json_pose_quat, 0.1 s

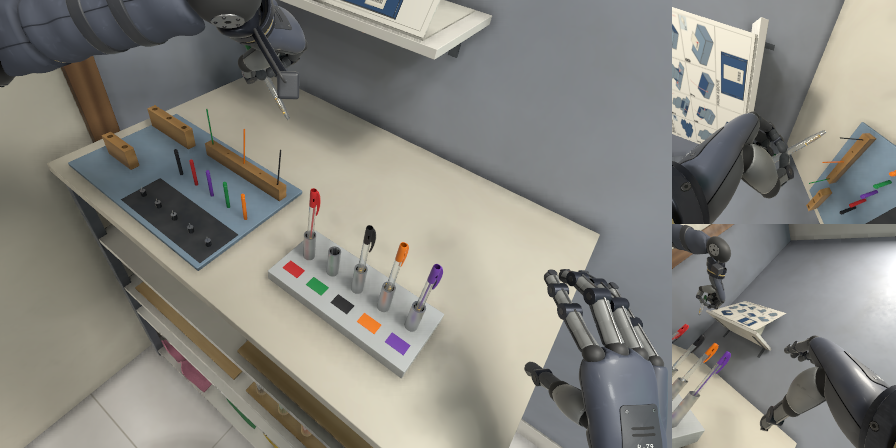R 542 -253 180, 68 60 -42, 31 28 91, 96, tips 15 -12 123, 21 106 124, 4 106 125, -13 107 122, -28 104 102. L 608 230 265, 12 57 -81, -99 14 -4, 0, tips 18 -37 106, 19 -52 107, 6 -44 65, -10 -42 57, -22 -41 52. Base. Camera 214 -182 553, 58 38 -72, 61 -79 8
{"right": {"position": [0.542, -0.253, 0.180], "rotation": [0.220, 0.345, 0.770, 0.490], "gripper": 0.096, "thumb": [0.015, -0.012, 0.123], "index": [0.021, 0.106, 0.124], "middle": [0.004, 0.106, 0.125], "ring": [-0.013, 0.107, 0.122], "little": [-0.028, 0.104, 0.102]}, "left": {"position": [0.608, 0.230, 0.265], "rotation": [0.243, -0.628, 0.716, 0.184], "gripper": 0.000, "thumb": [0.018, -0.037, 0.106], "index": [0.019, -0.052, 0.107], "middle": [0.006, -0.044, 0.065], "ring": [-0.010, -0.042, 0.057], "little": [-0.022, -0.041, 0.052]}, "base": [0.000, 0.000, 0.000]}

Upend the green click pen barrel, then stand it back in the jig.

{"left": {"position": [0.603, 0.212, 0.269], "rotation": [0.269, -0.575, 0.747, 0.196], "thumb": [0.018, -0.042, 0.103], "index": [0.019, -0.050, 0.107], "ring": [-0.011, -0.042, 0.057], "little": [-0.021, -0.041, 0.052]}}
